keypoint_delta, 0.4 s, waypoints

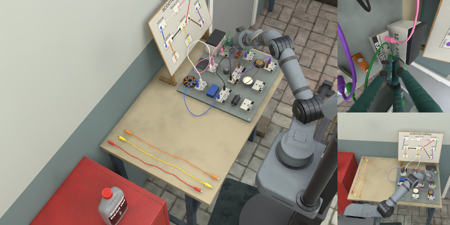R 229 1602 1585, -39 68 62, -91 -41 -11, 9. Base. Camera 1653, -5 82 57, 100 6 0

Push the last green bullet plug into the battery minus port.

R499501499514506502487494499 B500500500
